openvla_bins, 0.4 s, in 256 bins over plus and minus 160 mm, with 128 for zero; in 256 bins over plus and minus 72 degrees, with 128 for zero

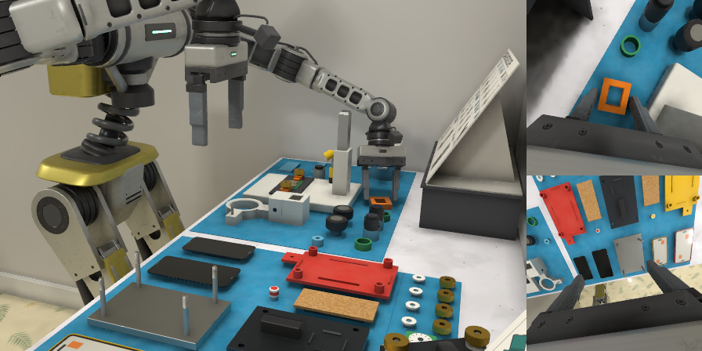R -65 -69 812, -1 96 30, -36 27 -89, 110. L 286 50 1358, -3 100 -8, -100 -3 4, 58. Base. Camera 1211, 1 -96 -30

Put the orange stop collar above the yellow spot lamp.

128 128 128 128 128 128 255 128 131 128 128 128 128 93 128 128 128
